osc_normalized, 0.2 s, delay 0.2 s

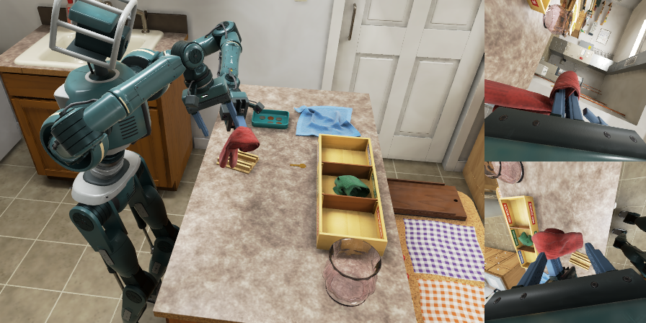R 454 -128 288, 34 9 -94, -87 -34 -35, 74. L 509 -96 246, 50 -84 -20, 21 -11 97, 4. Base. Camera 775 -993 900, -23 75 -62, 95 30 1

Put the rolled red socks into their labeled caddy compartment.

[0.119, 0.008, 0.031, -0.030, 0.077, 0.006, -0.74, 0.001, -0.001, 0.003, -0.270, 0.489, 0.109, 0.99, 0.000, 0.000, 0.000]
